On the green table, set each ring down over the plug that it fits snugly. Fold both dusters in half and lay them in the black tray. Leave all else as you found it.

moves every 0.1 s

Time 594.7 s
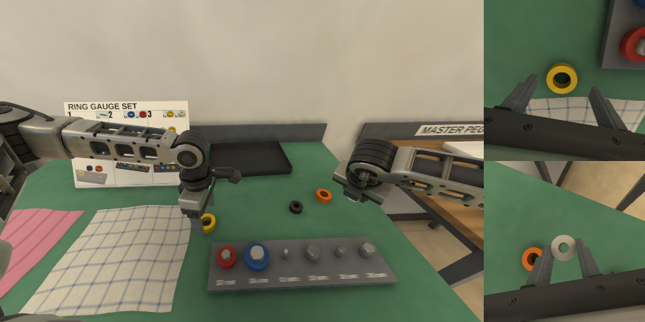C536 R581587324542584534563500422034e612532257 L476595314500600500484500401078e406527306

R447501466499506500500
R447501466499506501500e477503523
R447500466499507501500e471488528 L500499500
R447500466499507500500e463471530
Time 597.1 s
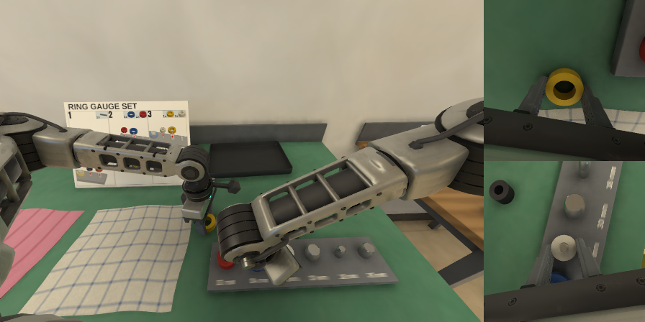C536 R527596290547585524545500411034e566518283 L476603314500600500484500401050e406531306

R500508500
hold
hold
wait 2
R500501500500500500515
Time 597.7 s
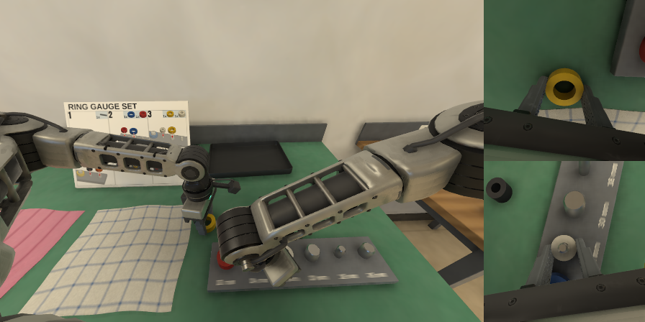C536 R527597290547585524545500411035e565520283 L476603314500600500484500401050e406531306

hold
hold
hold
R500492500
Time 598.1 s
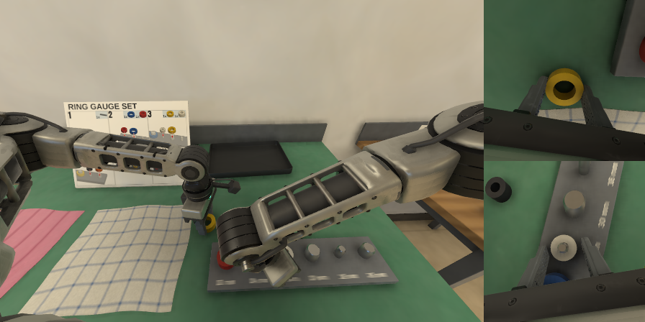C536 R527597290548585524545500411049e565520283 L476603314500600500484500401050e406531306

R500479500
R509475510498500503504
R523481526496500508500
R533489537494500511507 L502491499
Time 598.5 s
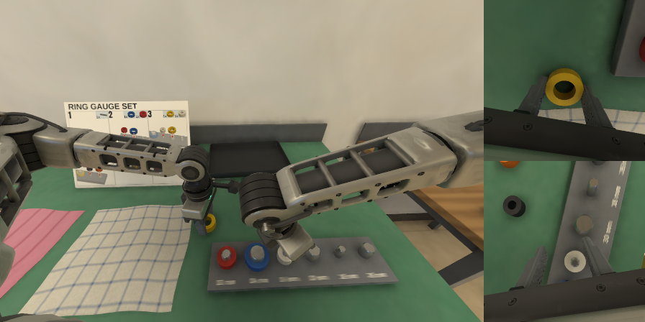C536 R533588297540589520545500411058e575514280 L476602314500600500484500401050e406531306

R537496542494500511500 L504473499500499500500
R538499543494500511505 L516463495
R538500542494500512500 L536468489500498500500e533483519
R538501542495500512504 L552480484500498500500e551486526
